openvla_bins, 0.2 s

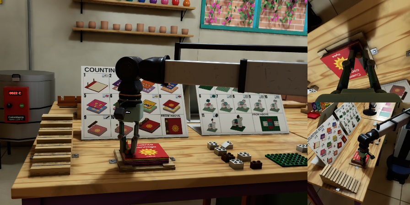R -74 130 865, -5 98 18, -99 -8 15, 19. Camera 1202, 5 -98 -17

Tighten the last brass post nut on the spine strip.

128 128 128 124 211 143 23
